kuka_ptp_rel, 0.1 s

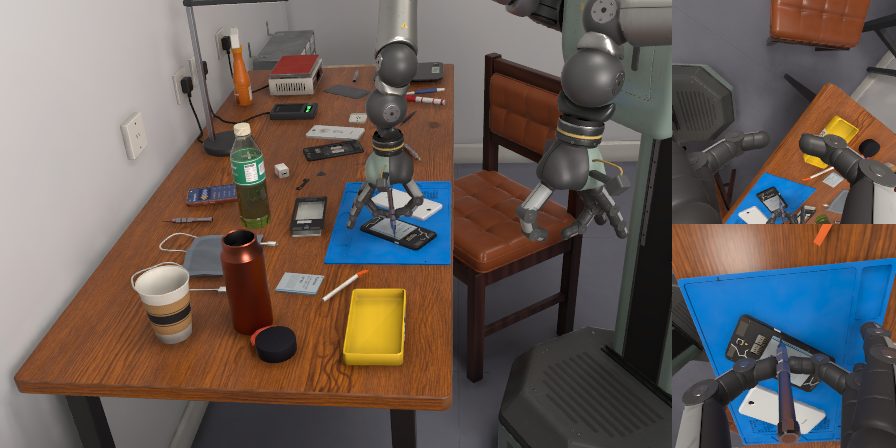R joints 117 20 -134 104 -52 17 -159, 521 -139 60, -1 -1 -100, 85 -53 0, 5, tips 0 -13 129, 23 81 144, 0 10 130, -23 81 144. L joints 137 55 -123 125 -77 14 -25, 473 287 217, 18 1 -98, 98 -2 18, 26, tips 0 23 129, 23 -102 129, 0 -21 131, -23 -102 129. Torso joints 630. Base. Camera 1066 995 770, -30 -81 -49, -92 39 -8

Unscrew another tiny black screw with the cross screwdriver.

R: PTP_REL {A1 0.37, A2 0.12, A3 0.11, A4 0.16, A5 -0.18, A6 0.26, A7 0.00}
R: GRIP(0.0)
L: GRIP(26.5)
